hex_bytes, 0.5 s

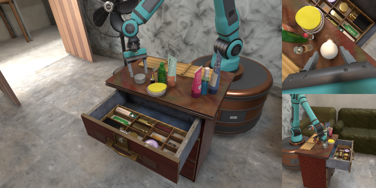R -50 481 842, 12 94 -32, -94 1 -34, 69. Camera 1152, -5 59 80, 100 8 0

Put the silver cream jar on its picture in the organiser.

8007FE84B8008008005E7
